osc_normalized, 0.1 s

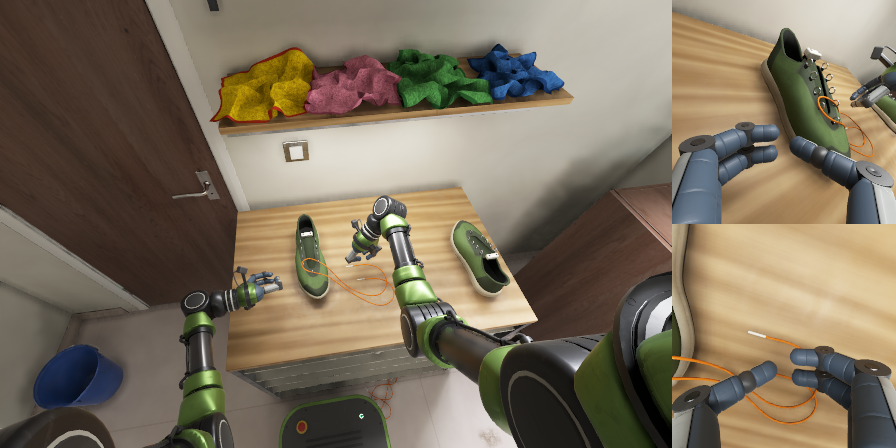R 574 -173 937, 4 0 -100, 37 -93 1, 13, tips 0 -15 130, 12 14 130, -12 14 131. L 532 120 963, 61 -61 -50, -46 -79 41, 10, tips 0 14 130, 12 -13 130, -12 -13 130. Base. Camera 109 -11 1787, 59 -9 -80, -15 -99 0

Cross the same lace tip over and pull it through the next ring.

[0.000, 0.000, 0.000, 0.003, 0.013, 0.003, 0.80, 0.000, 0.000, 0.000, 0.000, 0.000, 0.000, 0.000, 0.000, 0.000, 0.000, 0.000, 0.000, 0.000, 0.000, 0.000, 0.84, 0.000, 0.000, 0.000, 0.000, 0.000, 0.000, 0.000, 0.000, 0.000, 0.000, 0.000, 0.000]
